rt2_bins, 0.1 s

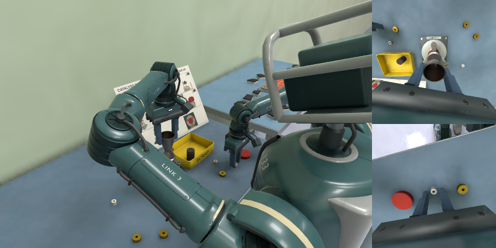R 347 -256 27, 0 0 -100, 0 100 0, 28. L 463 -3 217, 0 0 -100, 25 97 0, 47. Base. Camera -29 497 672, 55 -67 -50, -77 -64 0

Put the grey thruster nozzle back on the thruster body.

0 128 128 127 128 128 128 191 128 128 126 128 128 128 167 128 128 128
